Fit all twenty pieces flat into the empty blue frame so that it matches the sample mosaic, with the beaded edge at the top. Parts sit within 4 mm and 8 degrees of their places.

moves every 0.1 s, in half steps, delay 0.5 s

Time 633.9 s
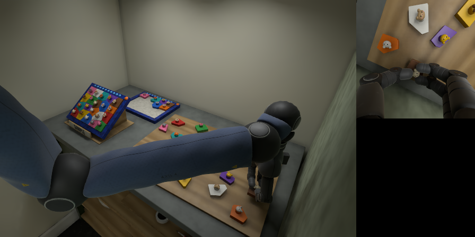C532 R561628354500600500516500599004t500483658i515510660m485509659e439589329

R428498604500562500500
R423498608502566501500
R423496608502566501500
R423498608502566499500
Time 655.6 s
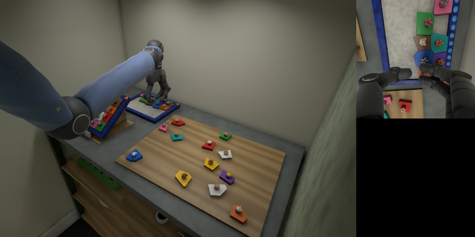C532 R479625483500600500565500576014t500481659i515517660m485518660e424578366

R577496400
R578496402499496498500
R578498402499496498500
R579498400498496499500
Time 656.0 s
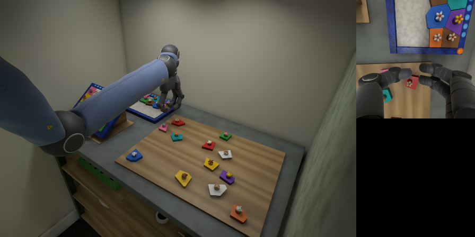C532 R498625459500600500562500579014t500481659i515517660m485518660e424583356

R580496402498496499500
R580496402498496499500
R577496400500496500500
R573498406500496500500
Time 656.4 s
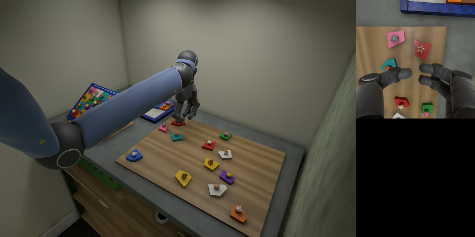C532 R513625440500600501559500580014t500481659i515517660m485518660e426586349

R564502419499496498500e535496484
R552506435
R536508452498498499500
R524510468
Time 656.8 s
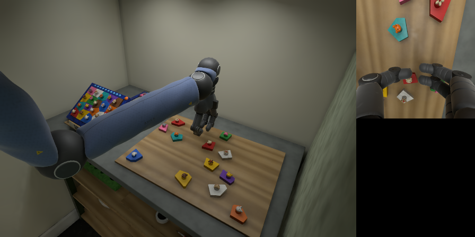C532 R531625418500600500557500582014t500481659i515517660m485518660e431586344

R511506482
R504502491
hold
hold
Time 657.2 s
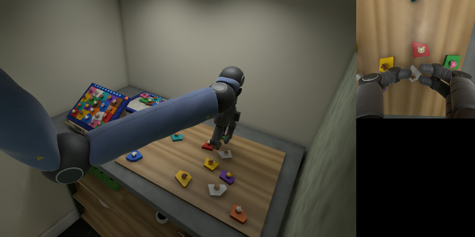C532 R545627401499600500555500584014t500481659i515517660m485518660e435586341

hold
hold
hold
hold
